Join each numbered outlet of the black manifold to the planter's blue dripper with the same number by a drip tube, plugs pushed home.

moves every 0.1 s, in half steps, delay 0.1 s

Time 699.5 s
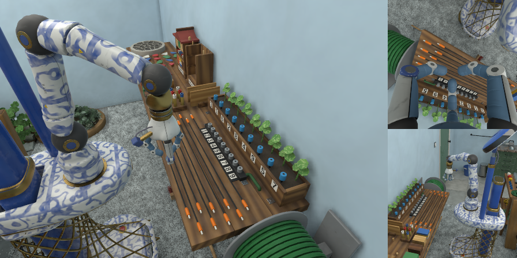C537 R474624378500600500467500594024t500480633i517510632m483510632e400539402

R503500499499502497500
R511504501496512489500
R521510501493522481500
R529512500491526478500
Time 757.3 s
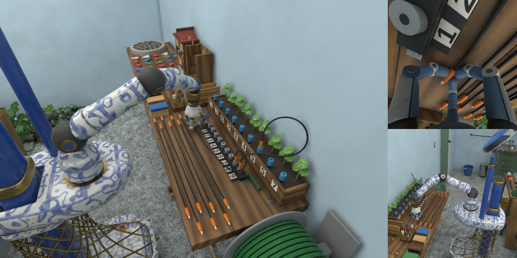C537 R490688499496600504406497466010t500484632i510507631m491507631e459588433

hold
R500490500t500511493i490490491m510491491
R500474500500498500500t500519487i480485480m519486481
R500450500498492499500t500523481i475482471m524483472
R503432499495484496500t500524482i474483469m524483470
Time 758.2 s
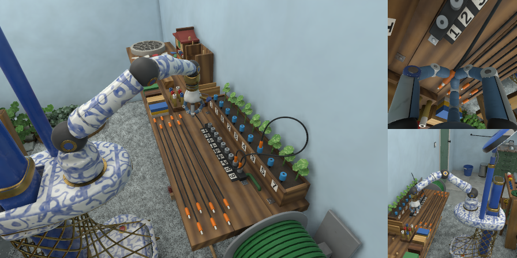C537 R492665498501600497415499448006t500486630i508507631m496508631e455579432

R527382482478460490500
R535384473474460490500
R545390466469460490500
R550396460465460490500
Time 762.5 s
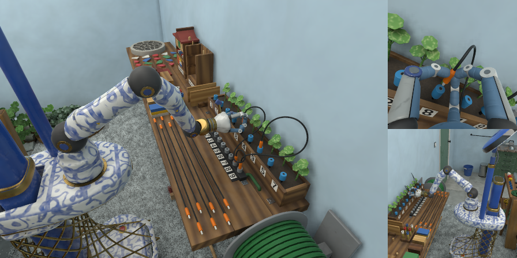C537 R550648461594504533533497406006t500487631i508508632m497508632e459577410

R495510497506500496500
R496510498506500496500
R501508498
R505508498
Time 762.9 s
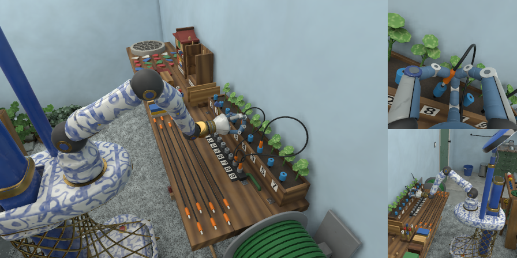C537 R549650461594501533533500406006t500487631i508508632m497508632e461580410

R503506499
R500508500
R500510500
R500510500
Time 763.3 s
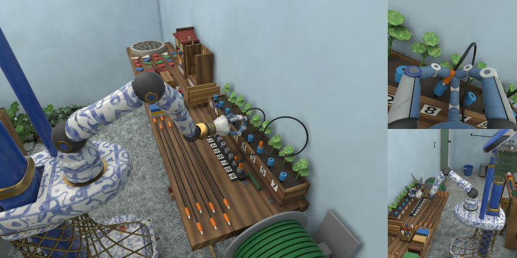C537 R549651460595500533533500405006t500487631i508508632m497508632e462582410

R500510500
Rt500524480i472481465m523480466
hold
hold
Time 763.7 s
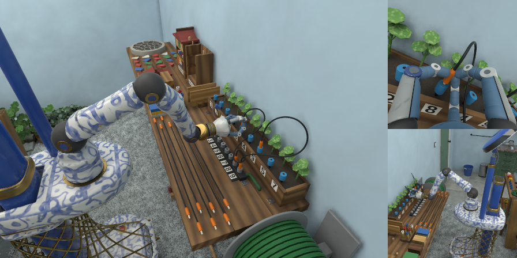C537 R549652461595500533533500405006t500487631i508508632m497508632e462582410

R501510498
R500514500
R500518500
R500522500
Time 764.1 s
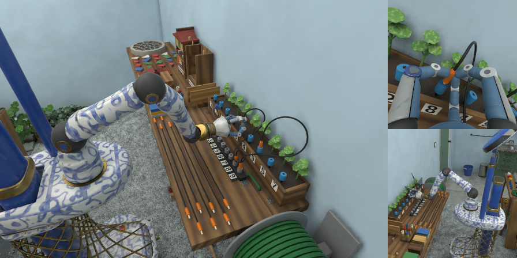C537 R549652460595499533533500405006t500487631i508508632m497508632e463583410

R501524498
R501528498
R501530498
R501528498
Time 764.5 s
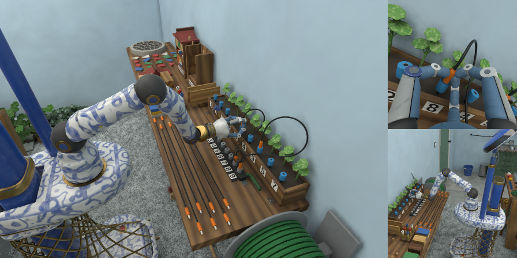C537 R549654461595499533533500405006t500487631i509507633m498508632e463584410

R503528499
R503528499
hold
hold
R503512499
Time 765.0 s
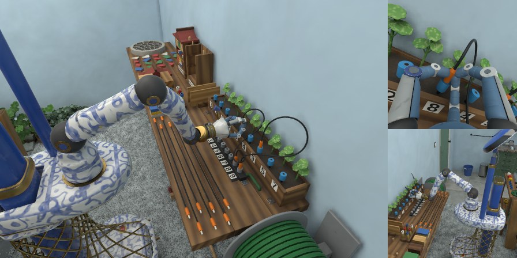C537 R549654461595499533533501405006t500487631i509507633m498508632e464585410

R503500499
R503498499
hold
hold
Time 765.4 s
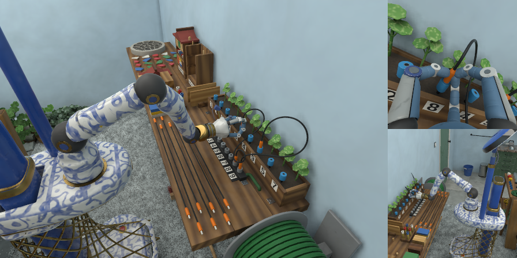C537 R549654461594500533533500406006t500487631i508507632m498508632e463583410

R503496499
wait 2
Rt500514491i483488485m514488485
Rt500501500i499500500m501500500
R503498499t500499500i501500500m499500500
Rt500498500i501500500m499500500
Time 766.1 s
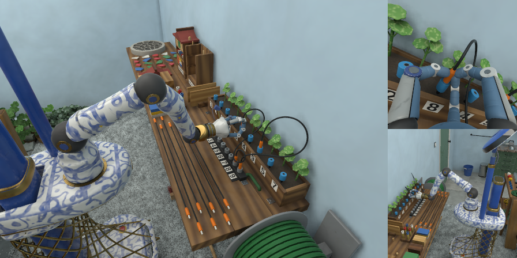C537 R549654461595500533533500405007t500486632i508508633m497508632e463583410

Rt500498499i501500499m499500499
Rt500498499i501501499m498501499
Rt500492500i507503500m487504500
Rt500487502i510504500m481507500
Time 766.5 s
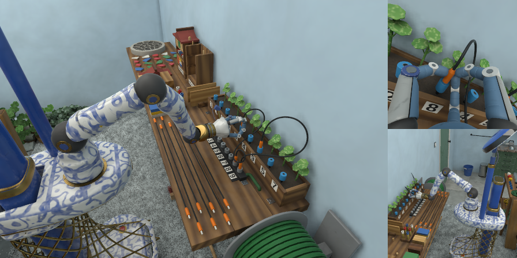C537 R549654460595500533533500405012t500482631i511509633m495510632e463583410

R491496496t500490501m483504500
R476494491t500498501m489502501
R459486485t500503500m493500501
R445472480t500504500i501500500m499499501
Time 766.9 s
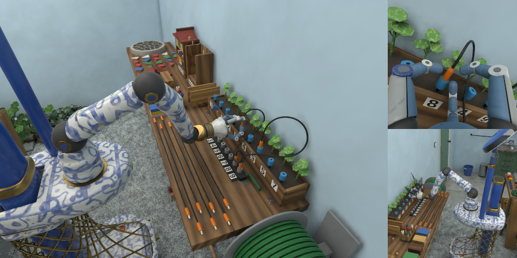C537 R546652459595500533533500405035t500473633i520512633m478514632e462582410

R439448480m501498501
R437424479
R435408478499498497500m502499500
R433404477494494495500
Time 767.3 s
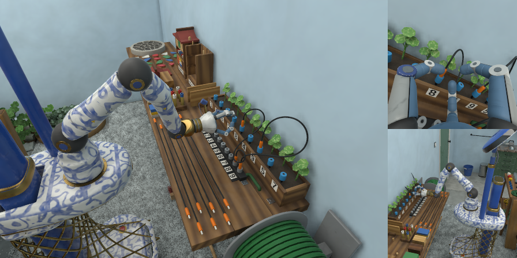C537 R533640455594500533533500406032t500476633i520512633m478512633e454570407

R435424478480484486500
R439448475467474480500
R443470462460468477500
R445482447458464476500t500502500i497498500m503498500
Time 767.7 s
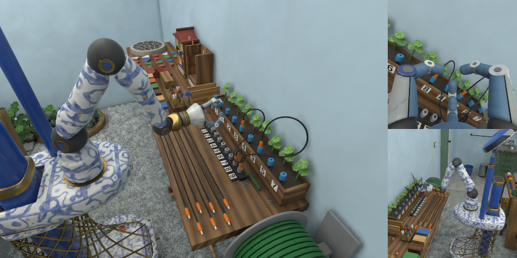C537 R519626450589497546544481412032t500476633i520512633m479512633e438555403

R464494427459462478500t500502499i496497498m504498498
R486504409458462482500t500510494i486492491m514492491
R506514394452466488500t500501499i499499499m501499499
R520520385448472493500t500507497i491495495m509494495
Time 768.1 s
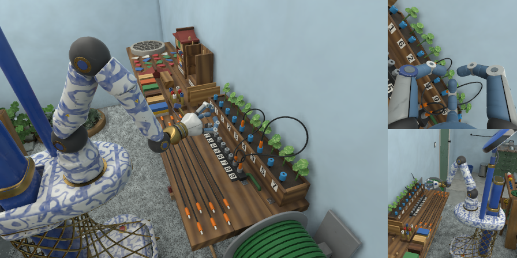C537 R512626435574502567559450437016t500482630i513507629m487508629e432551394

R525522379445480500500t500498503i506503504m495503504
R528522378444486506500
R528520387444492511500m494504504
R527520393444494515500i503502502m497502502
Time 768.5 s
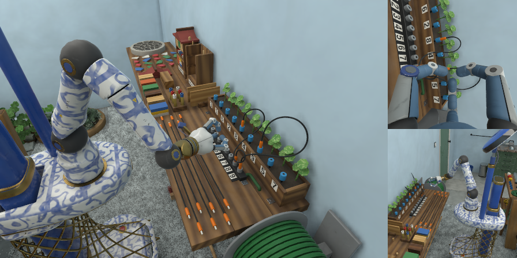C537 R517631410564531571567432469020t500481632i516509631m485509631e429551387

R525522401444496520500
R524526409447496523500
R521536424447494528500
R519548438450494531500
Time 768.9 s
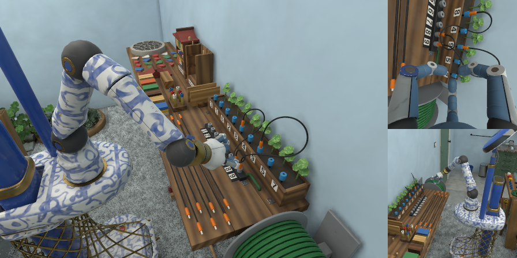C537 R522638389554564555577436499023t500480632i517510632m483510632e430551387

R515560454450494534500
R512568470452492535500
R509570486454492536500
R504572495455494538500
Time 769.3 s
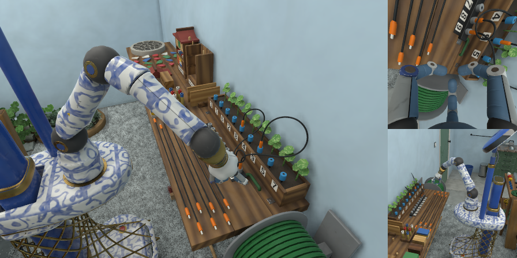C537 R524651379532590530589460522023t500480632i517510632m483510632e439556392

R503572504455496538500
R501570507457496535500e562566588
R500566509466496526500e553566583
R497562510479498516500e539556561
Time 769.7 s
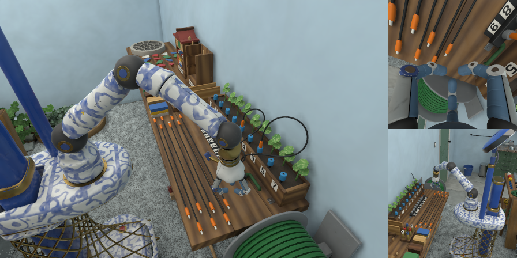C537 R524665377507600502594492533023t500480632i517510632m483510632e452567406

R497552505e526542539
R498538504496500503500e517530526
R499520502e508516515
hold
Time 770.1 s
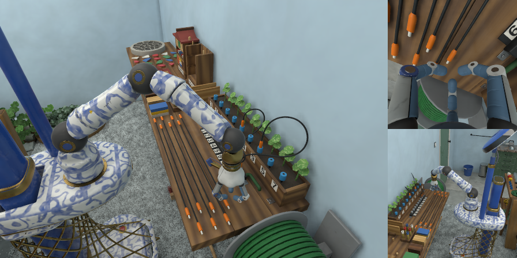C537 R524675377502600495594500533023t500480632i517510632m483510632e458577415

hold
hold
R496516509499500506500e508518515
R490532517496500513500e517538528
R489544519495500515500e518544527
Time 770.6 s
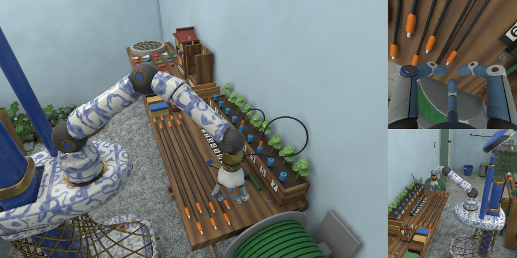C537 R524676378501600495594501533023t500480632i517510632m483510632e459579417

R491546514497500512500
R495538506
R498528504499500502500
R497514501
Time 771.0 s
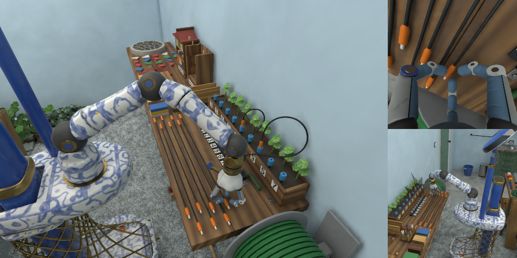C537 R522685381492599492594510533023t500480632i517510632m483510632e463587421

hold
R500500500
hold
hold
R501500498
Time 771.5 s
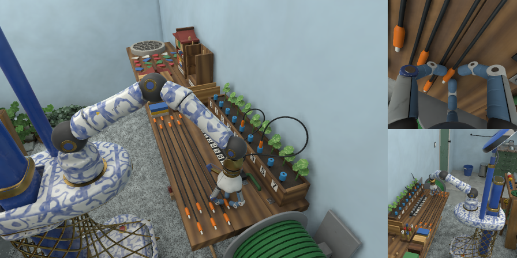C537 R522687381492599492594510533023t500480632i517510632m483510632e463588421

R502502496
hold
R498502499t500503500i498499500m502499500
Rt500506500i496498500m504498500
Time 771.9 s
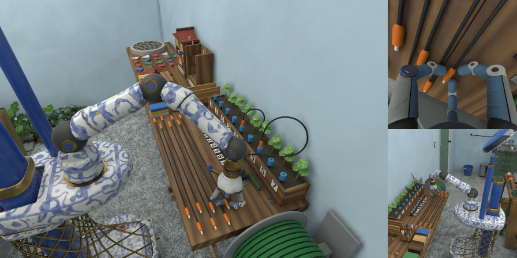C537 R522688380492599492594510533023t500480632i517510632m483510632e464588421

R500500500
Rt500504500i496498500m504497500
Rt500498500i496497500m499500500
R500502500t500501498i497498498m502498498
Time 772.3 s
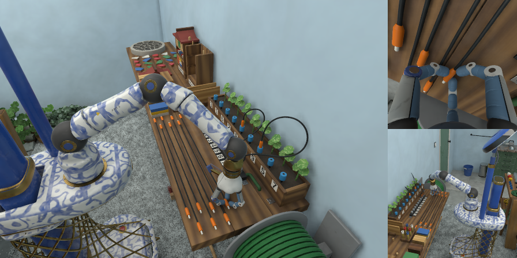C537 R522688380492599492594510533016t500485633i514508633m486509633e464588421

Rt500504497i495497496m505496496
Rt500506497i495497496m507496496
Rt500505498i496497497m505497497
R500502500i497497498
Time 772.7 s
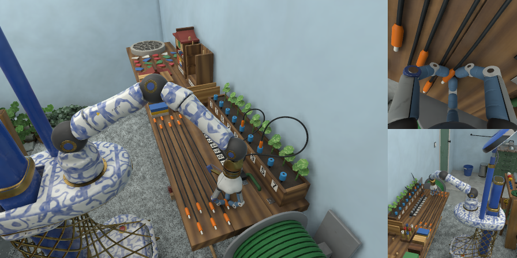C537 R522688380492599492594510533012t500485632i511508631m489508631e464589421

hold
R500502500m502496498
Ri497497498m503496498
Rt500505497i496496497m504496497
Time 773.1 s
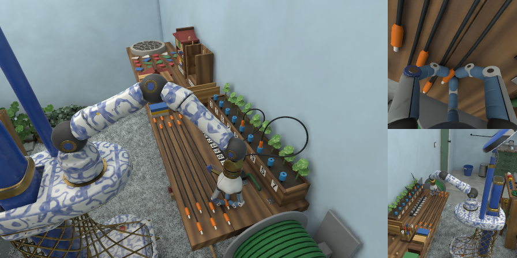C537 R522688380492599492594510533012t500485632i511508631m489508631e464589421

Ri495496497m504495497
hold
Rt500505498m504495497
hold
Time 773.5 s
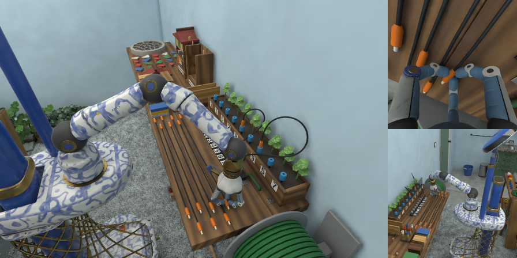C537 R522688380492599492594510533011t500485632i511508631m490508631e464589421

hold
R500490500
R500476500503500499500t500512493i488491490m511491490
R501466498513504486500t500520486i479486479m520486479
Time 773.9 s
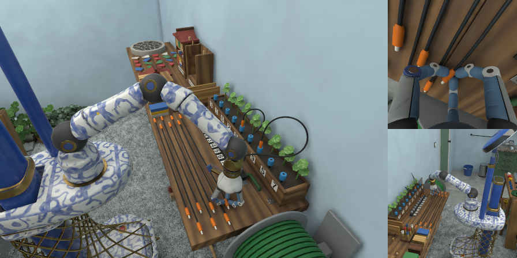C537 R522687380492599492594510533011t500485632i510508631m490508631e464588421

R502464496526508473500t500523482i476484473m523484473
R501464498533510463500t500519487i480485479m517485480
R502466496535512459500i481485480m516484481
R501468498533518458500t500520486i478483477m518483478
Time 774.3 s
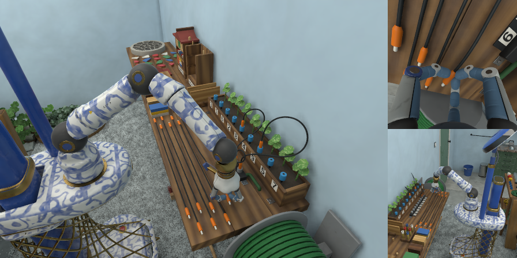C537 R523680381513599510595485527007t500488630i508509630m496510630e458577414

R501468498531522459500t500522483i476482472m520481473
R501468498527528462500t500523482i475481470m521481471
R503468499526534464500t500522484i477482473m520482474
R503470499524540469500t500521484i477482474m519482475
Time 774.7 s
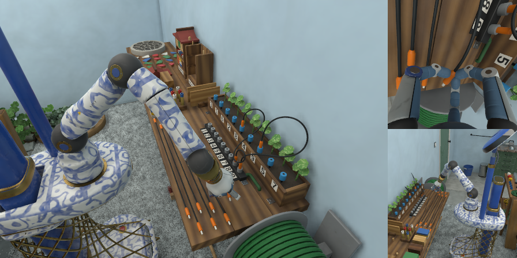C537 R524673381543587525589454504007t500488631i508509631m496510630e449565402

R503472499522544473500t500518487i479484479m516483480
R504472502523548480500
R505472503524552487500t500518488i481485480m515484481
R508474506524552492500
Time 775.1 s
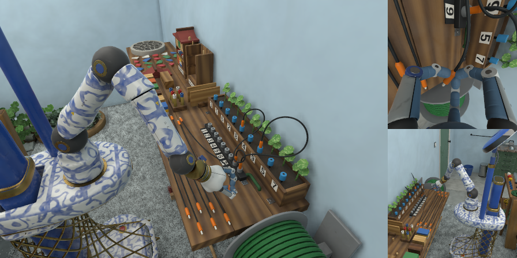C537 R525667382565574519575442468007t500488631i508509631m496510631e442558397

R510476507524552496500
R510478507527550500500
R509478509530548501500
R510480511532544502500
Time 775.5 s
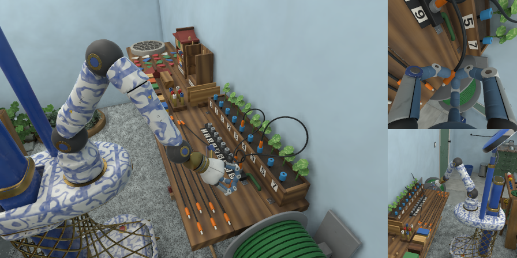C537 R527662382571570507555450433007t500488631i508509631m496510631e438555400

R509484518534542503500t500520485i478483476m518482477
R507484532536538504500t500520486
R503486550537534502500t500518488i480484480m515484481
R497490581531524499500
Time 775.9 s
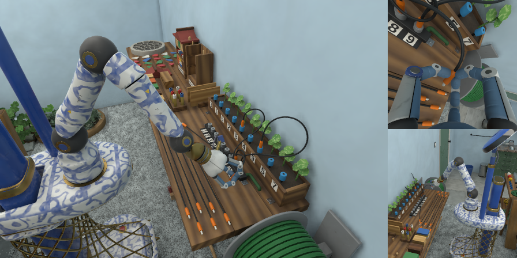C537 R529658388571571503533471410007t500488631i508509632m496510631e435553401

R489496610526516497500t500519487i479484478m517483479
R485504624520512494500t500518487i480484479m515483480
R485512619520510492500t500520485i478483476m518482477
R494518601521510488500t500522483i476482472m520481473
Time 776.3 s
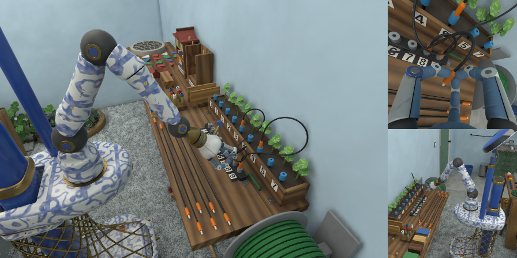C537 R527658410573568507520488403007t500488631i508509632m496510631e432551410

R503520581525508481500e521524559
R511522561526508468500
R512522544523506456500t500524480i474480468m522480469
R514520531514506447500
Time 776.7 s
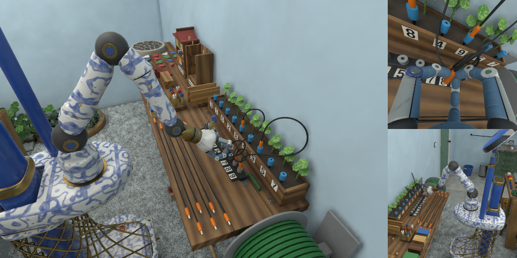C537 R528662426584552513513503401007t500488631i508509632m496510631e436556423

R517520526504506444500
R518520522496506443500
R518522518493508446500e557618567
R515520514496506462500
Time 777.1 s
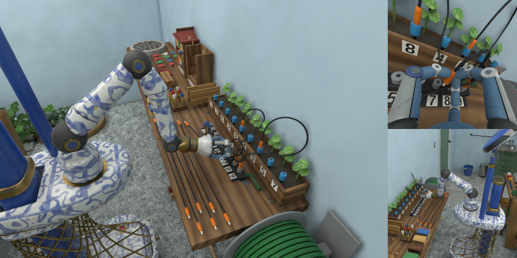C537 R532665431598516509509500400007t500488631i508509632m497510631e449574436

R514516513498502481500
R510510507t500523482i475481470m520480471
Rt500520486i478483476m517482477
Rt500519486i479483477m516482478
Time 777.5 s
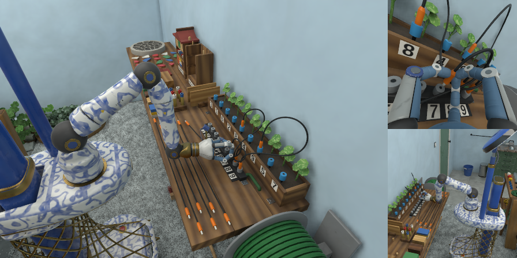C537 R534667433600504507507498400007t500489631i508509632m497510631e454587442

R502500501500500500500t500521484i476482474m519481475
Rt500523481i474481469m521480470
Rt500524480i473480467m522480468
hold
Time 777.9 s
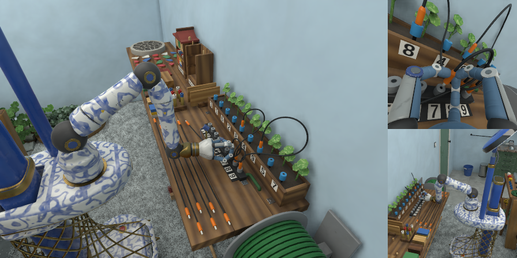C537 R534667433600504507507498400007t500489631i508509632m497510631e454587443

R501500498
hold
hold
Rt500523481i474481469m521480470
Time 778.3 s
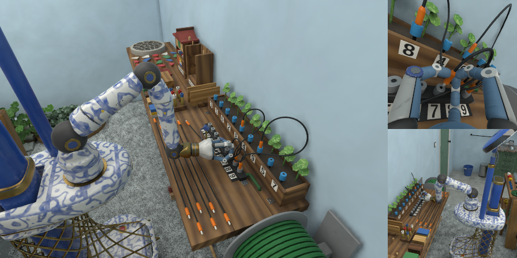C537 R534667433600504507507498400007t500489631i508509632m497510631e454587442

R503504499
R503508499503500499500t500524480i473480467m521479468
R501512498t500522483i475481472m520480473
R503512499504500500500t500524480i473480467m521479468
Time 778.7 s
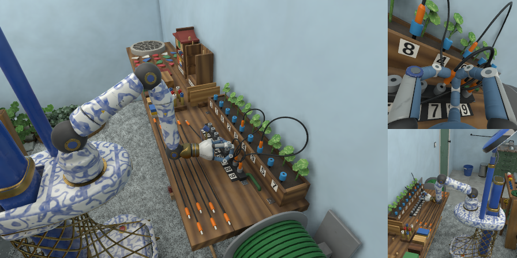C537 R534668433600504507507499400006t500489631i508509632m497510631e455588442

R504510500
R507510499
R505510498
R503512499
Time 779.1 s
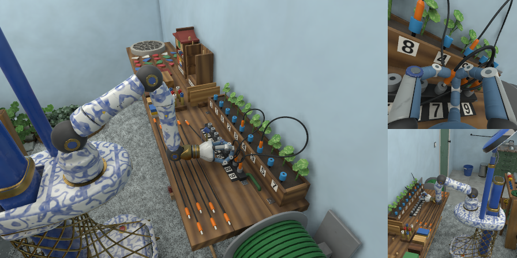C537 R535670433600503507507500400006t500489631i509509632m498510631e456589442

R502514501
R502500501
hold
R504502500
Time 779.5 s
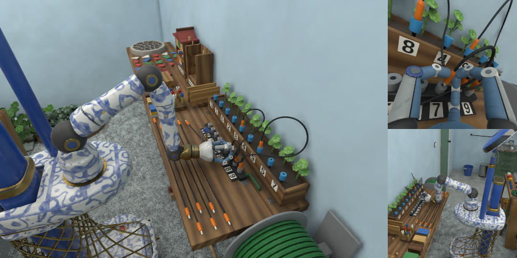C537 R535670433600504507507500400006t500488631i509508632m498510631e456589442

hold
hold
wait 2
R502500501
R501498503
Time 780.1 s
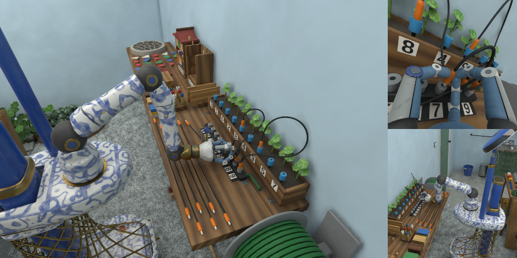C537 R535670433600504507507500400006t500488631i509509632m498510631e456589442

hold
R500502504
R503506504
R503508504
